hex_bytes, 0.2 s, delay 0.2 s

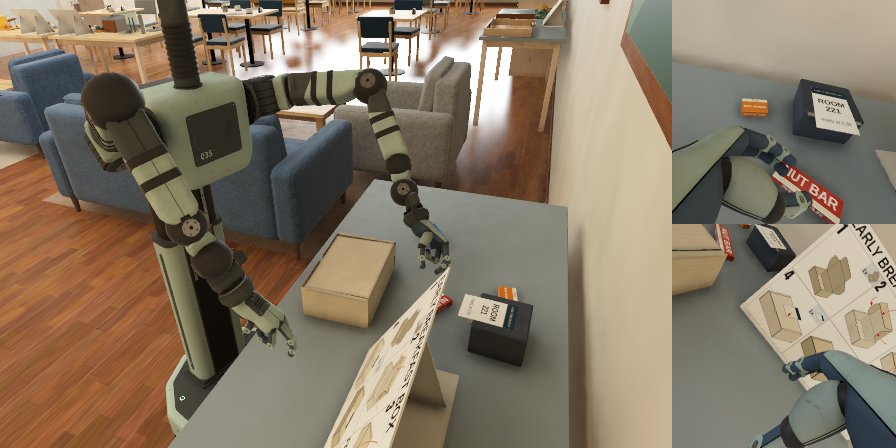R -154 644 640, -9 100 4, 93 10 -35, 81, tips 12 -11 103, 20 88 105, 5 90 105, -8 34 56. L 199 666 888, -26 56 -79, -93 -35 6, 27, tips 12 -20 105, 20 -59 105, 5 -59 105, -9 -34 55. Base. Camera 761, -2 52 85, 100 4 0

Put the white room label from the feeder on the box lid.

8008008008008008000008008008008008008008008008008008008008617B688A7FEA48438AC4800800800800800800800800800800800800800800800
